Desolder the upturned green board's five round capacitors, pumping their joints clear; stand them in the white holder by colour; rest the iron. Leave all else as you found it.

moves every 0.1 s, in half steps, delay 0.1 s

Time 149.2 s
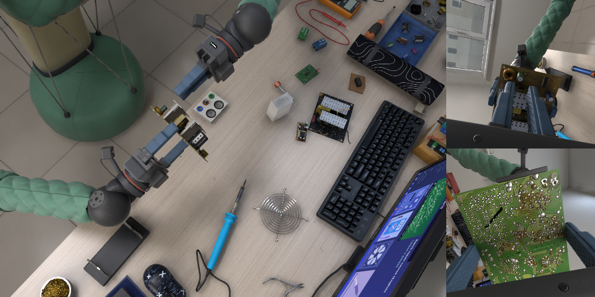C568 R493691336568471567479404479108e348762335 L490683354431529434520596521017e549716504

L501498504
hold
hold
hold
L486502491
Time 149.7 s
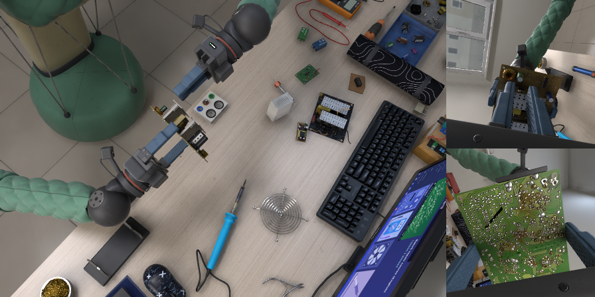C568 R493691336568471567479404479108e348762335 L490683354431529434520596521017e549716504

L473506480498498499500
L465510472
L469508474497498501500
L473506480
L485504488
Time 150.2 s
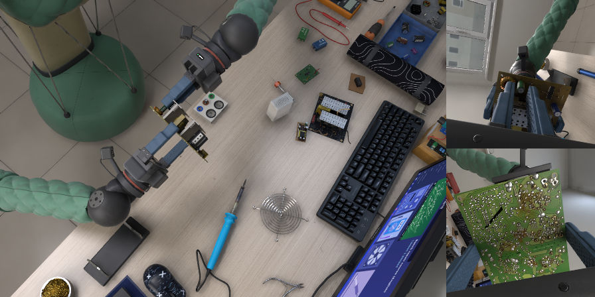C568 R493691336568471567479404479108e348762335 L483685347432528432520596520017e547717498

hold
L497498501500500500496
hold
hold
L499496502500500500497
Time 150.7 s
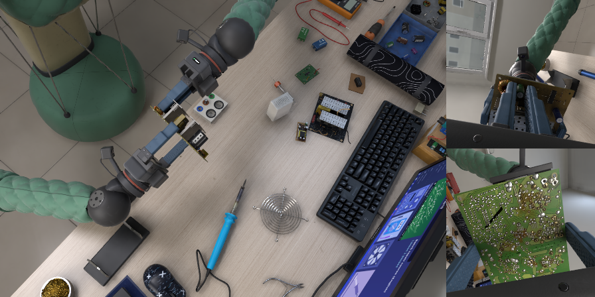C568 R493691336568471567479404479108e348762335 L482686346432528432520596520013e547718497

hold
L499496504498500499497
hold
L501496504500500500500
hold
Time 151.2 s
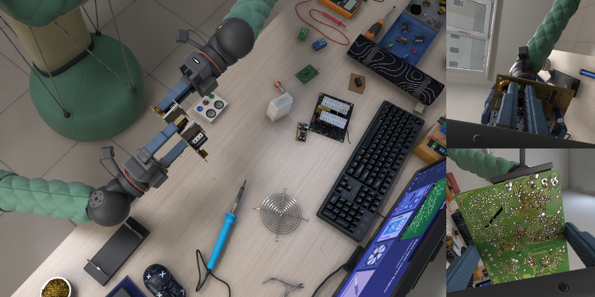C568 R493691336568471567479404480108e348762335 L482686346432528432520596520009e547718497

hold
hold
hold
L501496504
L504494508
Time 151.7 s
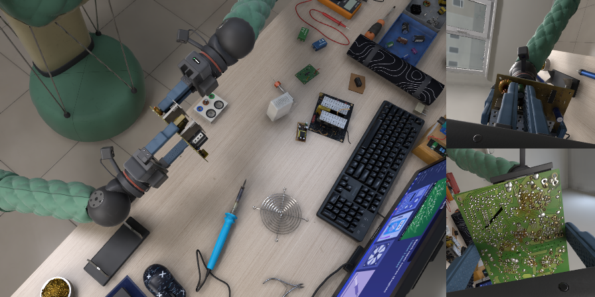C568 R493691336568471567479404479108e348762335 L482686346432528432520596520009e547718497

L510492512
L517490519
L532484535
L546484549503498499500e513496541
L551506559515488495500e522470561
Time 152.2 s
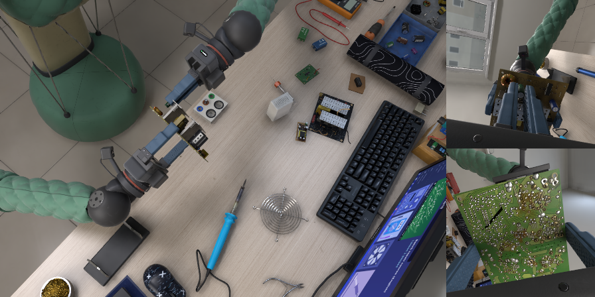C568 R493691336568471567479404479108e348762335 L487684351432528432520596520009e548718500

L545538563531478490500
L537572567550466486500
L536598571563456485500
L535608573566454482500
L536614575569452481500
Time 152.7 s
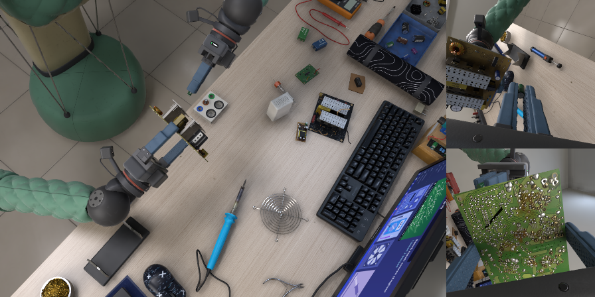C568 R493691336568471567479404479108e348762335 L497701367455560434517579559009e554702520

L536608577569452481500
L534606581569452481500e497444484
L534604583571452481500e495452468
L530602581569452481500
L526596574562458482500
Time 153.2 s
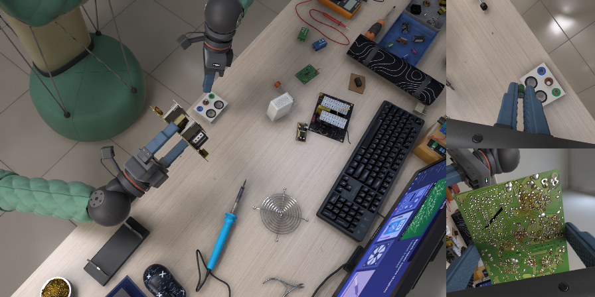C568 R493691336568471567479404479108e348762335 L507729388489595471491528595009e555685523

L518584560550466486500
L511574540531480492500
L502560518514492497500
L500544506
L497530501
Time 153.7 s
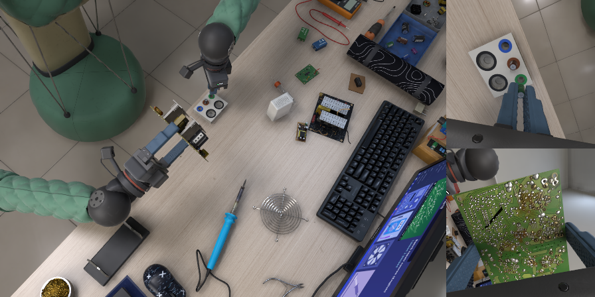C568 R493691336568471567480404479108e348762335 L510749398500600499472501596009e554686517

L497514501
L499504502
hold
hold
L499500502e498500489
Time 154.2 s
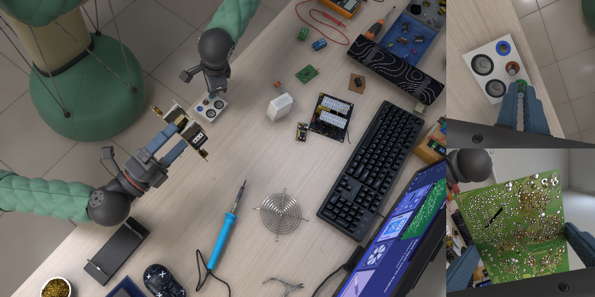C568 R493691336568471567479404479108e348762335 L510752398500600500472500596009e554688516

L501504503
L501508503500500500500
L501512503
L499510502
L499508502
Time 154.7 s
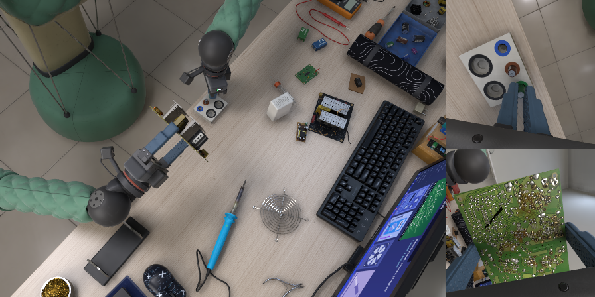C568 R493691336568471567480404479108e348762335 L511755398500600500472500596009e554688516

hold
L499500502
hold
hold
hold
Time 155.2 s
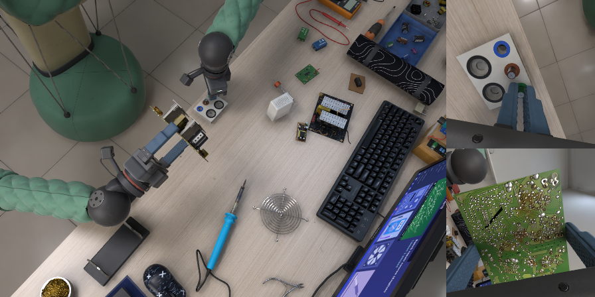C568 R493691336568471567479404479108e348761335 L511756398500600500472500596009e554689516

L499498502500500500508
hold
hold
hold
L499492502
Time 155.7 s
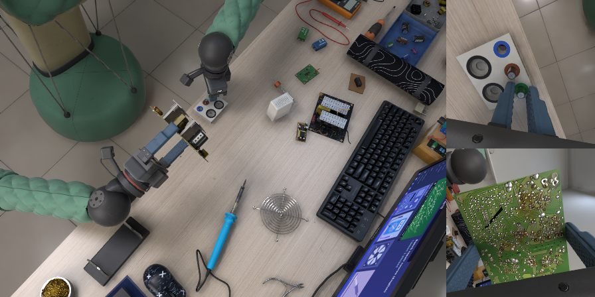C568 R493691336568471567480404479108e348761335 L511756398500600500472500596017e554689516

L499484502
L499464502
L499438502
L494416487493496512500
L486406463482488532500
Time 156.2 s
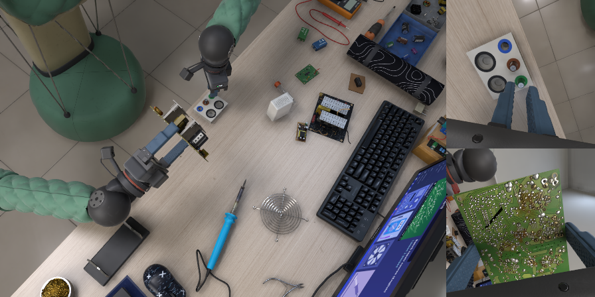C568 R493691336568471567479404479108e348761335 L510747398500600499472500596017e554686516

Re512502502 L480402437471482549500e502522507
L478400422464476563500e502544507
L475398412459474570500e501560504
L475396410458472574500
L478392409458472574500
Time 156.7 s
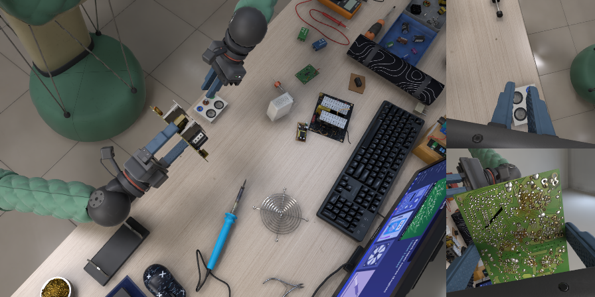C568 R493691336568471567480404479108e348761335 L505722380456584469452508588017e555691519

L481388408456470573500
L479398411460474568500
L475414418465478560500
L474442433473484544500
L473476456486490520500
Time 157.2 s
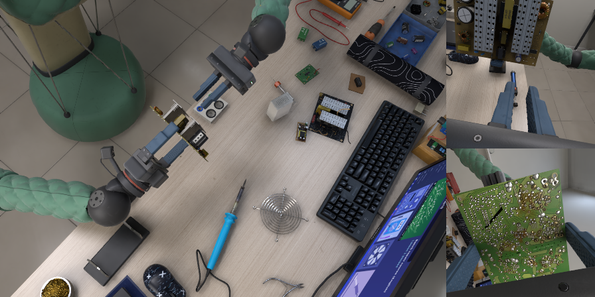C568 R493691336568471567480404479108e348761335 L500698357432535436432501573017e552710515

L479496477
Le495506483
hold
hold
L499498502
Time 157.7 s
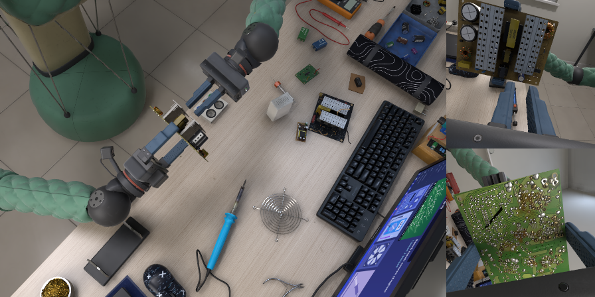C568 R493691336568471567479404479108e348761335 L497697353432529433429500571017e551713511

hold
hold
Re515512499 L486502491
L473508480
L466512471499498502500
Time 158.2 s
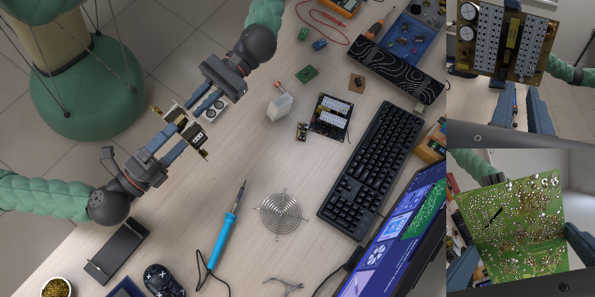C568 R493691336568471567479404480108e348762335 L495698351432529433430500571017e551714510

L468506471
L473508480
L481504487
hold
L497496501500500500496
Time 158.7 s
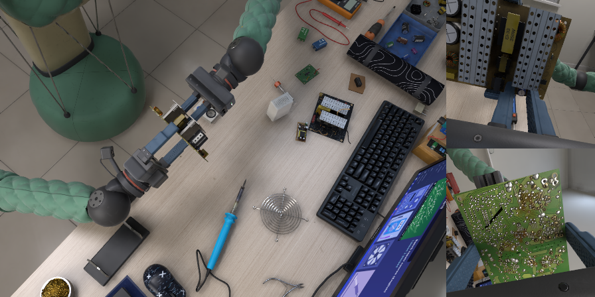C568 R493691336568471567479404479108e348762335 L489700345432528432429500570017e549716503

hold
hold
L499498504
L499498504500500500497
hold
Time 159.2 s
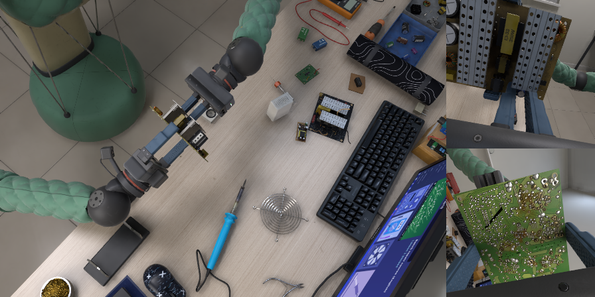C568 R493691336568471567479404479108e348762335 L489700345432528432429499570010e549716502

L499496502498500499497
hold
L499496504500500500500
hold
hold
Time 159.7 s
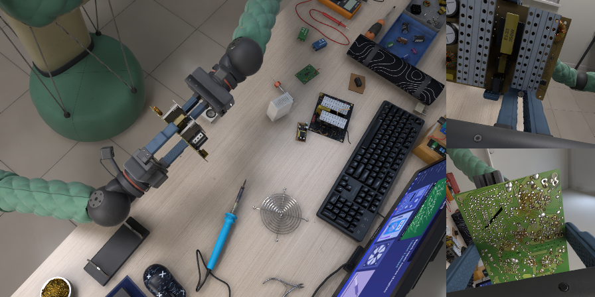C568 R493691336568471567480404479108e348762335 L489700345433528432429500570009e549716502

hold
hold
hold
L501496504
hold
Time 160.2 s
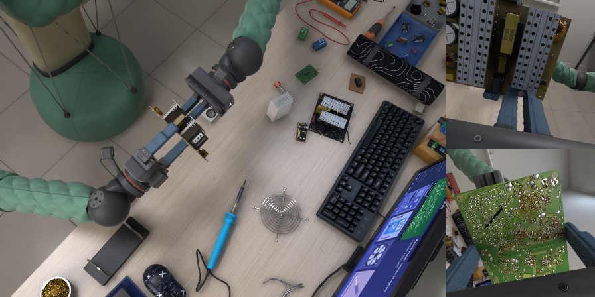C568 R493691336568471567480404479108e348762335 L489700345433528432429500570009e549715503

hold
hold
L501496504
L504494508
L510492514
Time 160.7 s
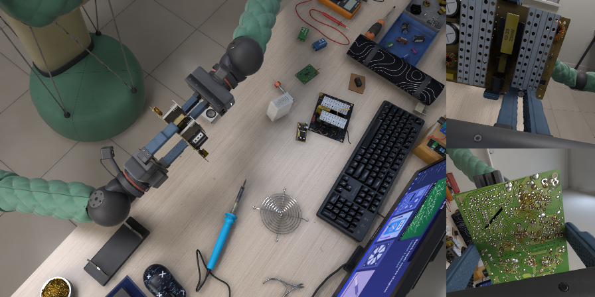C568 R493691336568471567480404479108e348762335 L489700345433528432429500570009e549716503

L518488521
L534482536
L545482551503498497500
L543508558519492490500
L527540561535486479500
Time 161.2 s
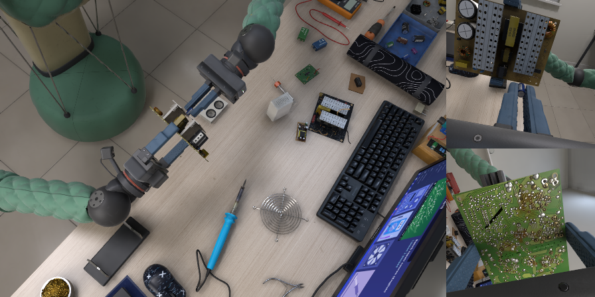C568 R493691336568471567480404479108e348762335 L497698353434531432428499569009e551715510

L513568562552480470500
L508590567565476462500e511376517
L506598570570472460500e501378492
L507598573573470458500e492390469
L509596576573470458500
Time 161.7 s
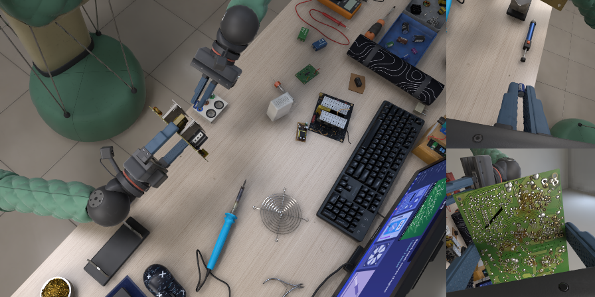C568 R493691336568471567479404479108e348762335 L500719370461577449414490550009e555688519

L508594577573472457500
L506586570566476460500
L504578559555480467500
L501572539537486480500
L499562521519494490500e492516459
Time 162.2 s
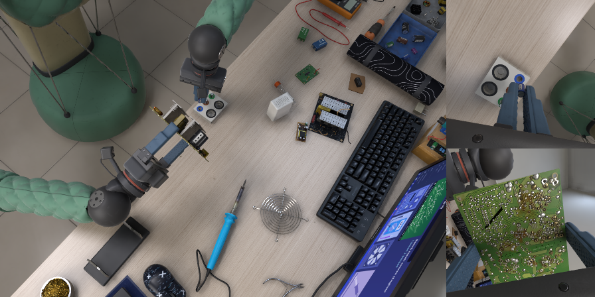C568 R493691336568471567479404479108e348762335 L502742387497600495403499525009e551670507

L498550510e496522475
L499532504
L497516501
hold
hold
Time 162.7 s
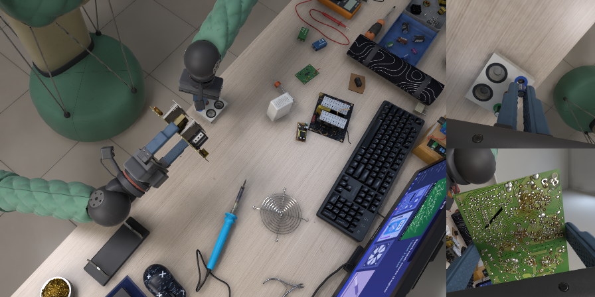C568 R493691336568471567479404479108e348763335 L502752388500600500403500524009e550672503

hold
L499502502
L500508500
L500510500
L499510502
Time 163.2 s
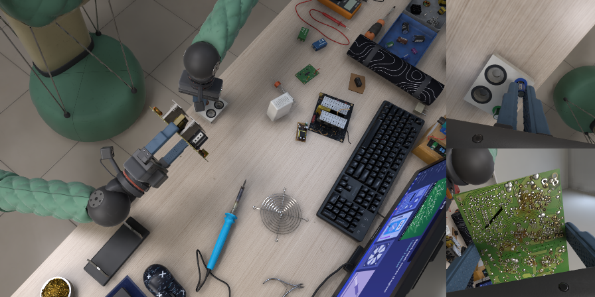C568 R493691336568471567479404479108e348763335 L502753387500600500403500524009e550673502

L499510502
L499510502
L499506502
hold
hold
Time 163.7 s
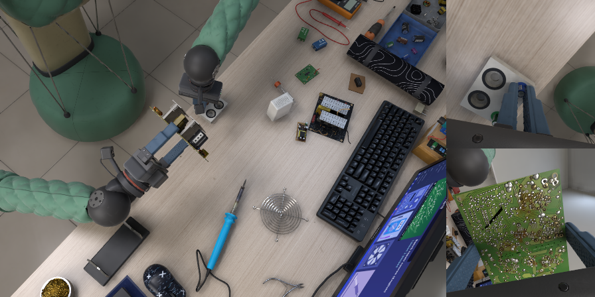C568 R493691336568471567479404479108e348763335 L502756387500600500403500524009e550675502

hold
hold
L501498503500500500509
hold
hold
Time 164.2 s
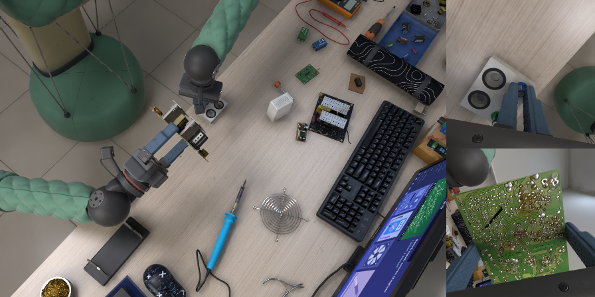C568 R493691336568471567479404479108e348763335 L502756387500600500403500524009e550675502

L499496504
L499492504
L499484502
L499468502
L499448502
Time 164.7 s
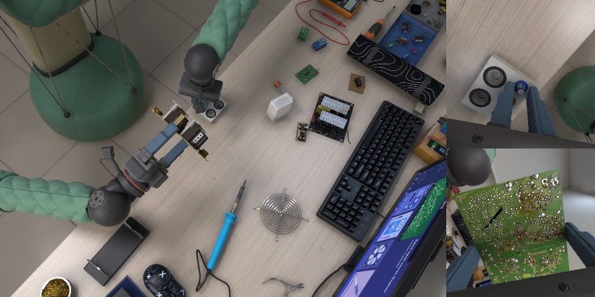C568 R493691336568471567479404479108e348763335 L502754387500600500403500524018e550674502

L500426494496498505500
L503410475490494516500e501486509
L508404456481490529509e504504512
L513400436473486539500e507524511
L514400428470484547500e509540512
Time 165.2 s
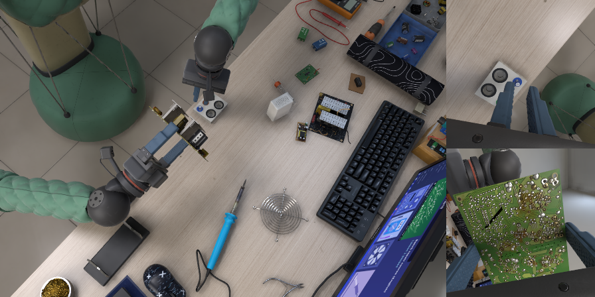C568 R493691336568471567479404479108e348762335 L503734381486599490403488520018e550670505

L514396422467484550500e506548500
L513392419466484552500e505554493
L514394422467484550500e502558484
L514392420464484551500e499558478
L517388419464482551500
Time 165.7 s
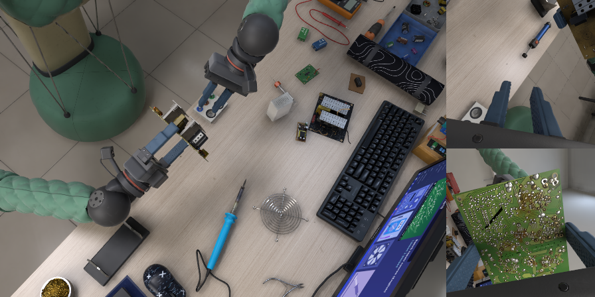C568 R493691336568471567479404479108e348762335 L507707360451578460413453515027e552679507

L518388421466482552500
L517390423467484550500
L514400426468484548500
L504418431473486539500
L492450446482490525500
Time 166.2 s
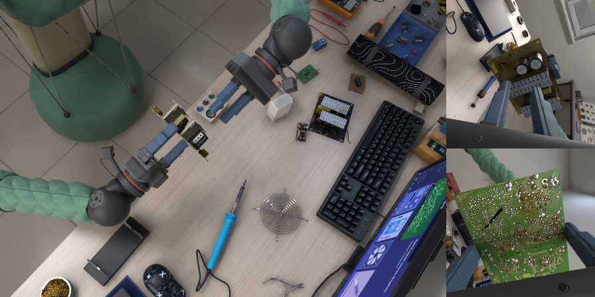C568 R493691336568471567480404479108e348762335 L511681341434538435436426522027e551691499

L480478461489496513500
L482498480
hold
hold
L501498504
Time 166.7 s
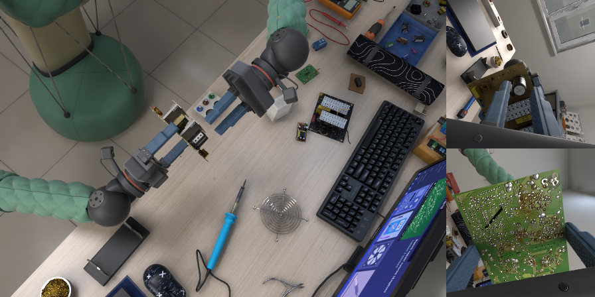C568 R493691336568471567479404479108e348762335 L508677333433528431442422525027e548696493

hold
hold
hold
L489500496
L479502488501498498500
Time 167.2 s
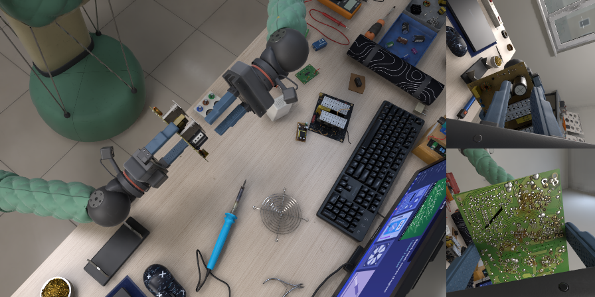C568 R493691336568471567479404479108e348762335 L508678333433528431442422525027e548696493

L473504481
L478502484
L483504487
L489502494
L494500498
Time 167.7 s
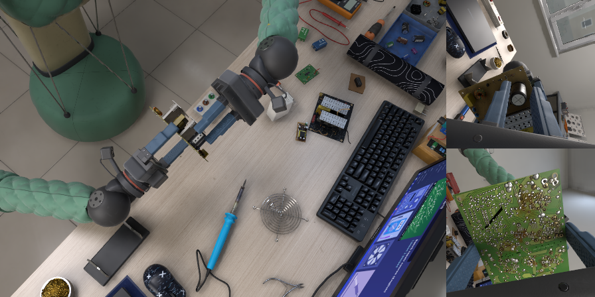C568 R493691336568471567479404479108e348762335 L503680328434529431441423524027e547696489

L499498502500500500496
hold
hold
L499496504500500500496
hold
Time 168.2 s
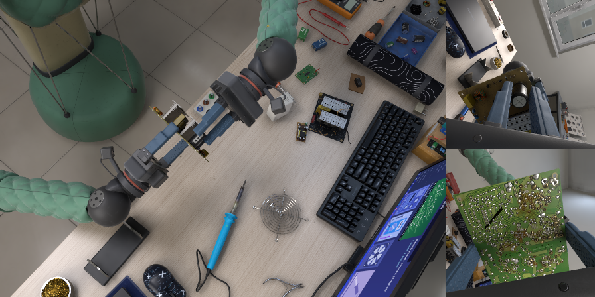C568 R493691336568471567480404479108e348762335 L503680328434529431441423524020e547696488

L499496504500500500496
hold
L501496503500500500496
hold
hold
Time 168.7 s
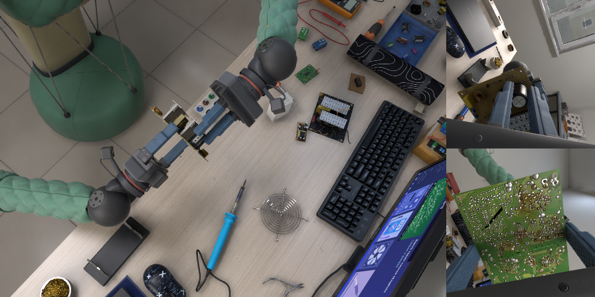C568 R493691336568471567480404479108e348762335 L503680328434529431441423524020e547696488

L499496504
hold
hold
L502494505
L504494508
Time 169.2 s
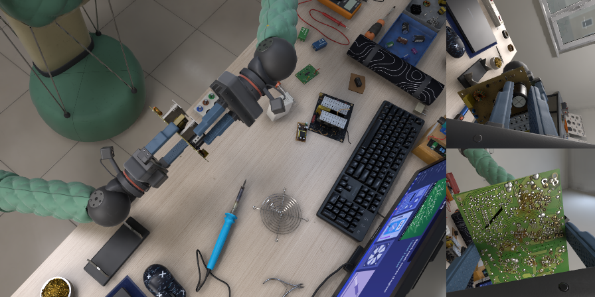C568 R493691336568471567479404479108e348762335 L503680328434529431441423524020e547696488

L509492512
L515490518
L530484534
L540488553503498497500
L537522569517494487500e519468552
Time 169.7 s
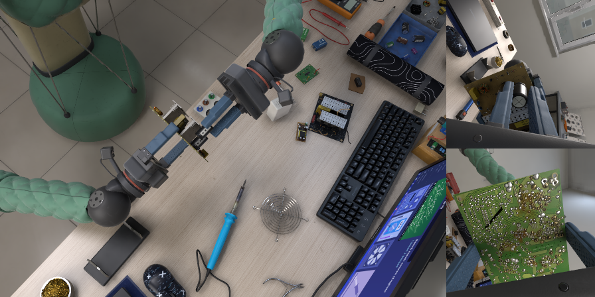C568 R493691336568471567479404479108e348762335 L507678333434530431441423523020e548695492

L524560579534490476500
L513588586546488468500
L510604589552486464500
L511610591556486463500
L512610594556486463500
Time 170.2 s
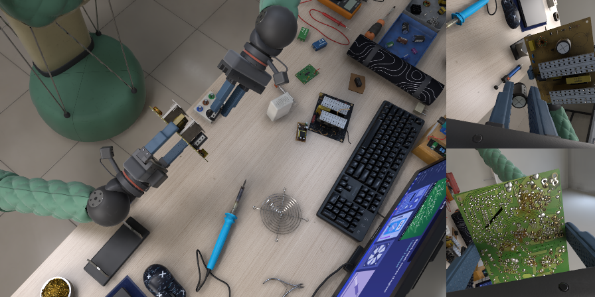C568 R493691336568471567479404479108e348763334 L512698353452565442423436492020e553680509

L512604594556486463500e492434505
L514604597556484463500e489438496
L511600598556484463500
L511602598554486462500
L510592584548488467500
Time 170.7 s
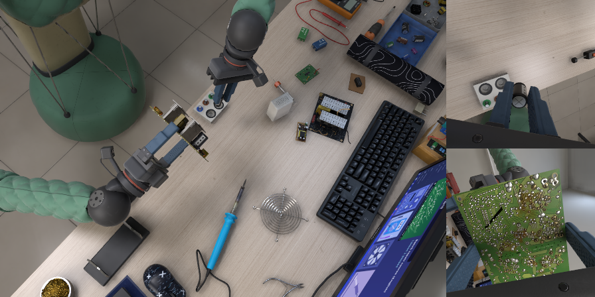C568 R493691336568471567479404479108e348763335 L516726378484596478413476457020e551663514

L508584567539490474500
L502572541525494484500e493506461
L499560519e498516471
L498542506e501524479
L499528502
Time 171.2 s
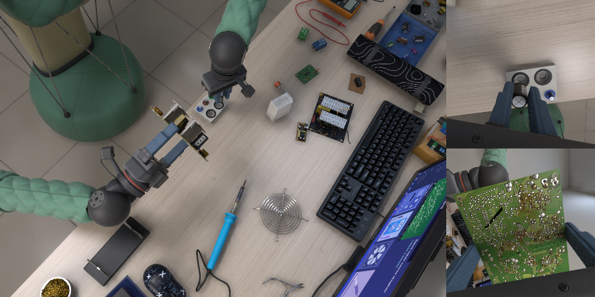C568 R493691336568471567479404479108e348762335 L517746390500600501414500449020e549659508

L499514502
hold
hold
hold
L499498502
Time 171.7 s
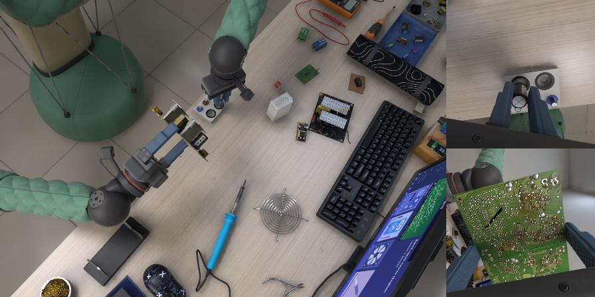C568 R493691336568471567479404479108e348762335 L517749390500600501414500449020e549662508

L500500500
L498502499
L498504499
L499506502
L501508503
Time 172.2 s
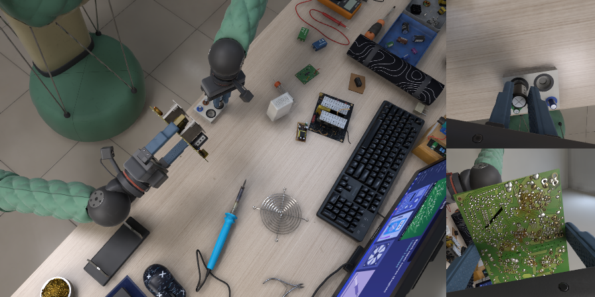C568 R493691336568471567479404479108e348762335 L517750389500600501414500449020e549662507

L501508503
L499508502
L499504502
hold
hold
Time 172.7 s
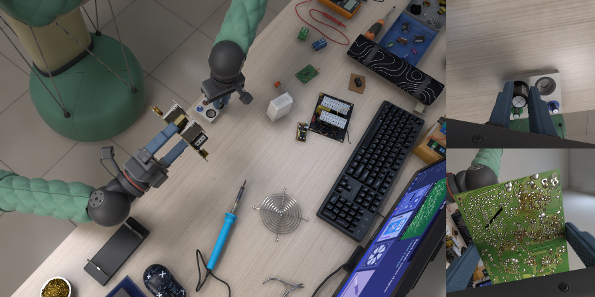C568 R493691336568471567479404479108e348762335 L517752389500600501414500449020e550663507

L499498504
hold
hold
hold
L499498502501500498510
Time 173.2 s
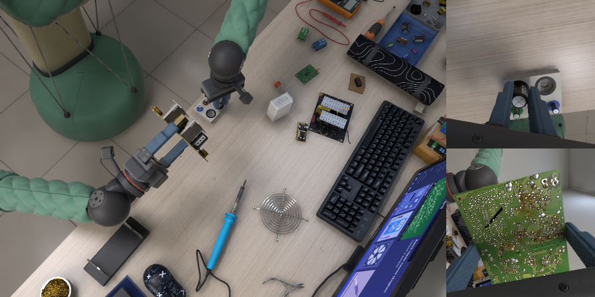C568 R493691336568471567479404479108e348762335 L517752389500600501414500449020e550664507

L499498502501500498508
L499496502
hold
L501492503
L501486503
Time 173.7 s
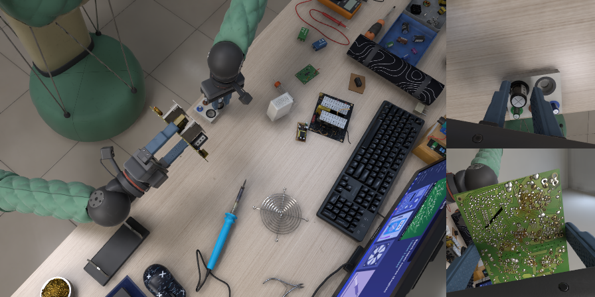C568 R493691336568471567479404479108e348762335 L517752389501600501414501449028e549663506

L499468502
L499444502
L497424490493498508500
L494410470484496520500e501496509
L492402446475492533500
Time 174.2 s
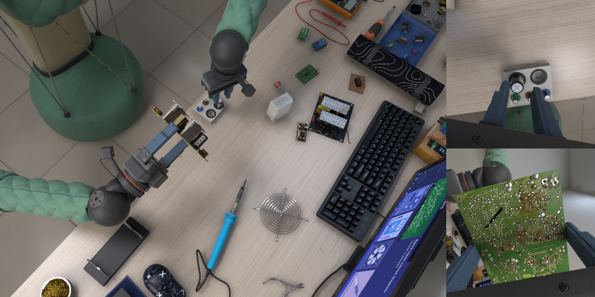C568 R493691336568471567479404479108e348762335 L516740387497600498414496449028e549660508

L490400424465490545500
L487400412459488553500
L489398409456488556500
L489394409456488556500
L491392409456486556500e506574479
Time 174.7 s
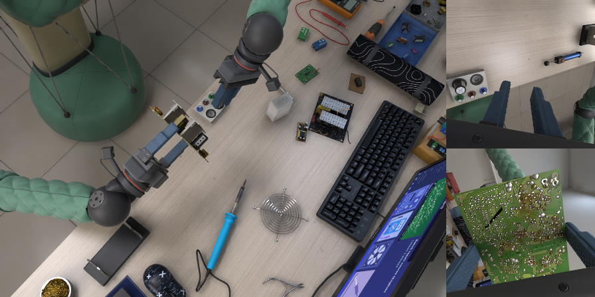C568 R493691336568471567480404479108e348762335 L514715366460585465431447451028e551668512

L491390409456486556500
L491386409453486557500
L489400415457488553500
L486420422465490543500
L480450439476492530500
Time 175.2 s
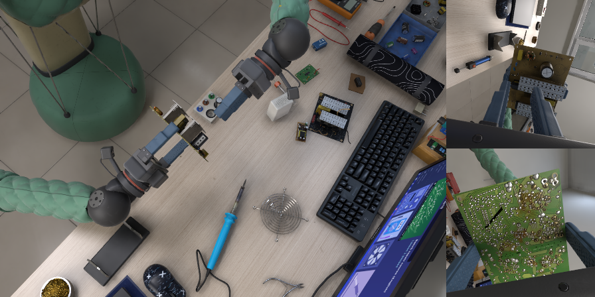C568 R493691336568471567480404479108e348762335 L512688344435541436470409473028e552685505

L475478459
L480498480
L488500493497500501500
hold
hold
